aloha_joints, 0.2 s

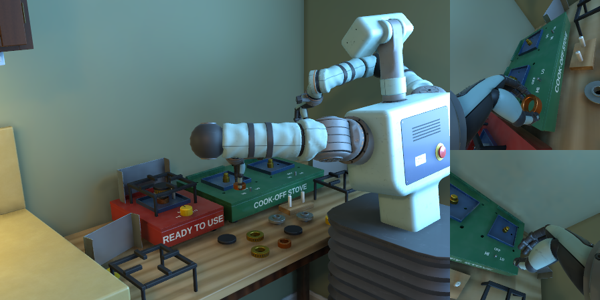R joints 108 55 -79 121 110 -117 147, 471 -100 270, 0 -1 -100, 94 -34 0, 16, tips 12 25 104, 20 54 105, 5 53 105. L joints 76 79 -77 122 77 -47 47, 480 192 138, 2 -1 -100, -79 61 -3, 33, tips 13 -15 104, 21 -61 106, 6 -61 105. Torso joints 227. Base. Camera -732 1233 724, 74 -61 -28, -64 -77 -4
[1.326, 1.382, -1.343, 2.128, 1.345, -0.825, 0.815, 0.41, 0.013, -0.015, 0.104, 0.021, -0.061, 0.106, 0.006, -0.061, 0.105, 1.888, 0.960, -1.387, 2.110, 1.922, -2.037, 2.570, 0.20, 0.012, 0.025, 0.104, 0.020, 0.054, 0.105, 0.005, 0.053, 0.105, 0.227, 0.000, 0.000, 0.000]

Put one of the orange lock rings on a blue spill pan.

[1.374, 1.253, -1.324, 2.063, 1.242, -1.048, 1.232, 0.23, 0.015, -0.035, 0.100, 0.019, -0.050, 0.103, 0.005, -0.051, 0.102, 1.888, 0.962, -1.387, 2.112, 1.922, -2.037, 2.571, 0.20, 0.013, 0.024, 0.105, 0.020, 0.054, 0.105, 0.005, 0.053, 0.105, 0.227, 0.000, 0.000, 0.000]
